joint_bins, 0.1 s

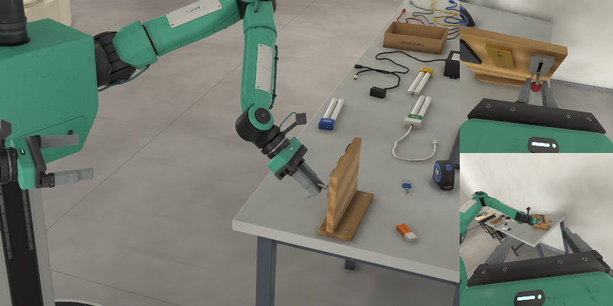R joints 26 17 0 138 -99 77 -4, 459 -98 1153, 35 93 -7, 93 -35 -13, 110. L joints -50 125 27 118 -144 55 110, 629 420 951, 70 30 -65, 40 -92 1, 23. Torso joints 603. Base. Camera 1593 -781 1825, -64 62 -46, 69 72 1

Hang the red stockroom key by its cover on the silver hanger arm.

128 128 128 128 128 128 128 255 128 128 128 128 128 128 128 42 128 128 128 128
